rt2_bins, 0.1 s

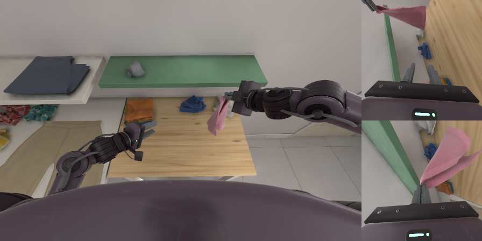R 492 -193 397, 71 32 -62, -70 24 -67, 2. L 398 120 298, 65 -57 -50, -38 33 -86, 35. Base. Head 0 58. Camera 122 -1 801, 53 0 -85, 0 -100 0

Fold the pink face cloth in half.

0 128 128 128 128 128 128 253 128 128 128 128 128 128 173 128 128 128 128 128
